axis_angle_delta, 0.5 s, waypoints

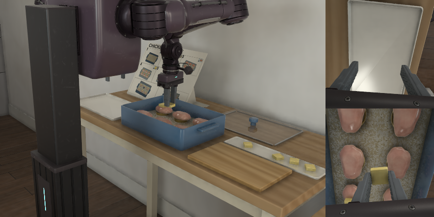R 378 -5 119, 0 0 -100, -99 -16 0, 29. L 375 351 154, 0 0 -100, -100 1 0, 76. Base. Camera -621 -1003 560, 66 68 -31, 73 -69 2

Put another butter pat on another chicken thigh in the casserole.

right position: -3.8 9.8 -1.6; rotation: 0.03 0.03 -1.00 7.8; gripper: 2.6
left position: -0.1 0.1 -0.1; rotation: 0.88 0.47 0.01 0.1
